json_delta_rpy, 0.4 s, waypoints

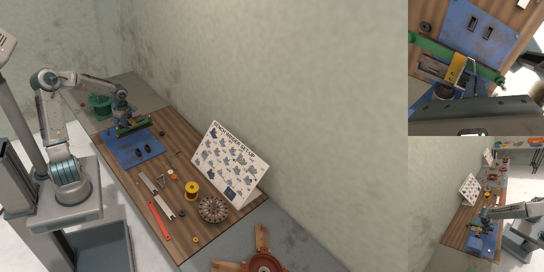R 339 373 998, 1 0 -100, -62 -78 0, 4. Base. Camera 311 -853 2033, 30 67 -68, 94 -33 9

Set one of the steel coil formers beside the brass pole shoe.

{"arm": {"position": {"x": 0.2, "y": -0.4, "z": -3.7}, "grip": 0.00}}
